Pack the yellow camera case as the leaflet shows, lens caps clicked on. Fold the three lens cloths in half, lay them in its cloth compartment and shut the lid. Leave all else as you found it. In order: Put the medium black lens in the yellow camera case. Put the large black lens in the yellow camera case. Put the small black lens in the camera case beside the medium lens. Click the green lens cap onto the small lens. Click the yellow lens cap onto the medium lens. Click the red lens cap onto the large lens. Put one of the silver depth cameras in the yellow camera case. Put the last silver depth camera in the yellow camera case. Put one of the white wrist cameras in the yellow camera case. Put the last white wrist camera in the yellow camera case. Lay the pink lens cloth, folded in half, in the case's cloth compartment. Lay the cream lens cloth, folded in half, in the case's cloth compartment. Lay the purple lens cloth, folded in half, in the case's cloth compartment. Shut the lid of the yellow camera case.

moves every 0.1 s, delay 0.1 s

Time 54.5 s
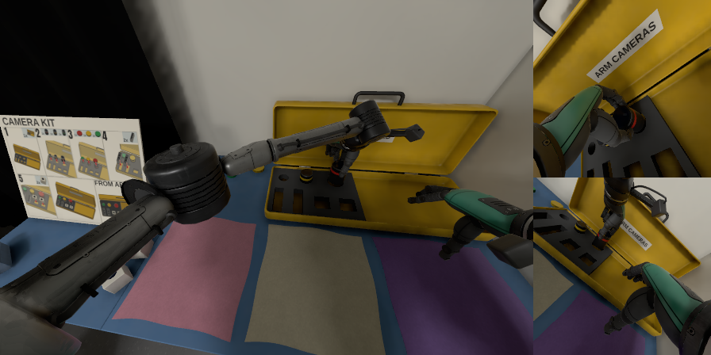C543 R583584300497598520497479598096t515488623i521606624m504606625r487607622l472604602e591595202 L553589354499600500486500401043t515481624i524424625m507423625r490457556l478458550e471543295 E508530

hold
hold
L500501500
L500503500e500498501
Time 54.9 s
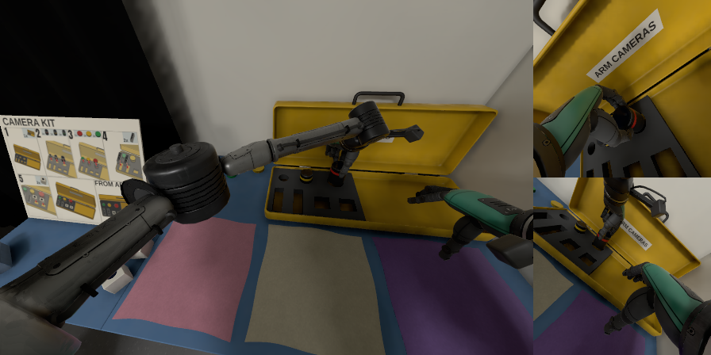C543 R583584300497598520497479598096t515488623i521606624m504606625r487607622l472604602e591595202 L553589354499600500487500401043t515481624i524424625m507423625r490457556l478458550e471543295 E508530

L500504500e500496501
L500504501e499496500
L500504500e500498500
L500505499
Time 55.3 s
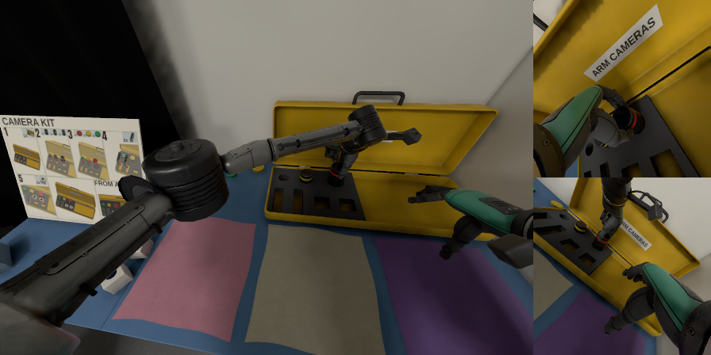C543 R583584300497598521497479598096t515488623i521606624m504606625r487607622l472604602e591595202 L553591354499600500486500401043t515481624i524424625m507423625r490457556l478458550e471542295 E508530

L500507500
L500507500
L500508500
L500507500
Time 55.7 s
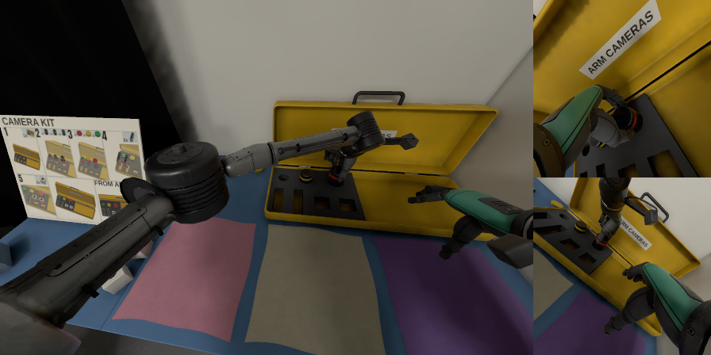C543 R583584300497598520497480598096t515488623i521606624m504606625r487607622l472604602e591595202 L553594354499600500486500401043t515481624i524424625m507423625r490457556l478458550e471543295 E508530

L500504499
hold
hold
L499500500
Lt502484497i498509499m500508499
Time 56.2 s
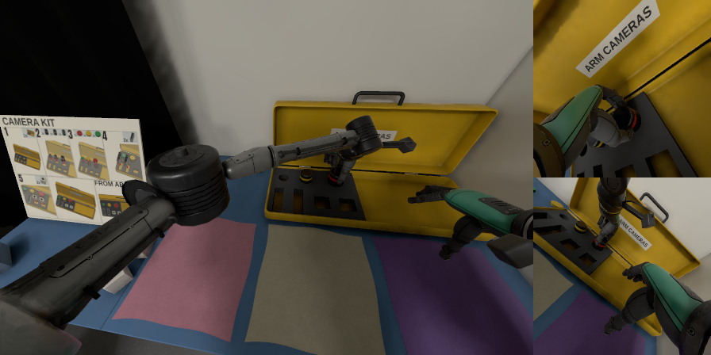C543 R583584300497598520497479598096t515488623i521606624m504606625r487607622l472604602e591595202 L553596354499600500486500401043t515481624i524424625m507423625r490457556l478458550e472544295 E508530

Lt501494500i499503500m500503500
L500500500t500501500i500499500m500499500
Lt500501500
Lt500502500i500498500m500498500
Lt500502500i500498500m500498500
